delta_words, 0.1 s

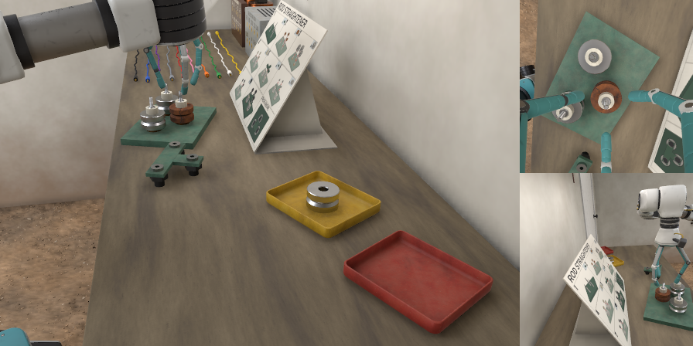R -189 353 1138, 0 100 0, 99 0 -15, 71, tips 0 -42 200, 36 21 200, -36 21 199. Base. Camera 465, 0 46 89, 100 0 0

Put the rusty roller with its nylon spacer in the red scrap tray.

R down 30 near 1 tipaway 0 open 1t500500500i500500500m500500500 B500500500
